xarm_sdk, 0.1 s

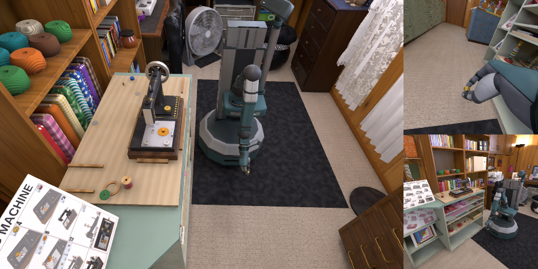R 570 30 432, 28 35 -90, 88 -47 9, 4, tips 15 34 124, 16 60 126, 7 45 64. Base. Camera 1306 -270 1606, -66 1 -75, -1 100 2
arm.set_servo_cartesian([570.0, 29.7, 432.0, 174.1, -25.8, 64.6])
arm.set_gripper_position(34)
arm.move_thumb(14.7, 33.7, 124.4)
arm.move_index(16.3, 60.3, 125.7)
arm.move_middle(6.9, 44.7, 63.9)
base.move(0.0, 0.0, 0.0)

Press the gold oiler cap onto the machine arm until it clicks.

arm.set_servo_cartesian([566.2, 27.3, 459.6, 175.3, -31.3, 59.1])
arm.set_gripper_position(0)
arm.move_thumb(15.5, 39.2, 123.1)
arm.move_index(17.0, 54.6, 124.2)
arm.move_middle(6.9, 44.7, 64.1)
